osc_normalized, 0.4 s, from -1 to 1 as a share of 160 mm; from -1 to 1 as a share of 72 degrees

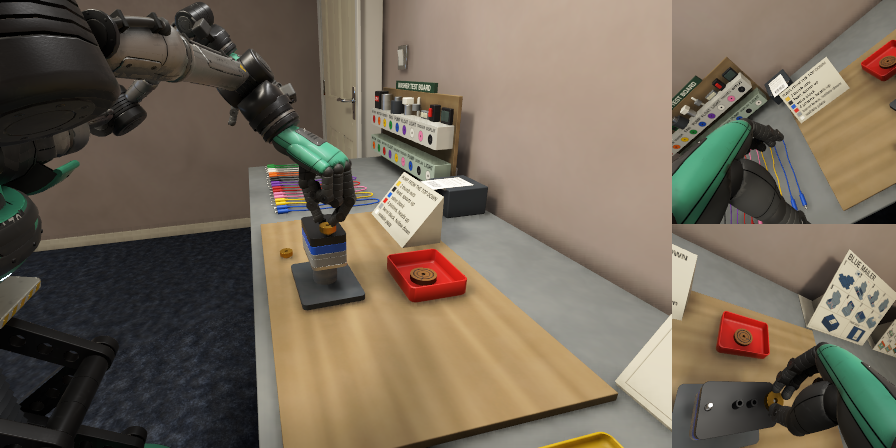R 567 -15 960, 0 0 -100, 88 -48 0, 10, tips 15 33 125, 24 58 125, 6 58 126, -10 40 66, -21 39 60. L 489 325 1068, 0 0 -100, -100 0 0, 96, tips 15 12 123, 21 -106 124, 4 -106 125, -12 -107 122, -28 -104 102. Camera 472 -537 1165, 19 90 -39, 98 -22 -3

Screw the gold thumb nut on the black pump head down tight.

[-0.006, -0.003, 0.002, -0.007, 0.000, 0.654, 0.84, -0.003, 0.007, -0.005, 0.000, 0.000, 0.000, 0.000, 0.000, 0.000, 0.000, 0.000, 0.000, 0.000, 0.000, 0.000, 0.001, -0.003, 0.000, 0.000, 0.000, 0.000, -1.00, 0.000, 0.000, 0.000, 0.000, 0.000, 0.000, 0.000, 0.000, 0.000, 0.000, 0.000, 0.000, 0.000, 0.000, 0.000]
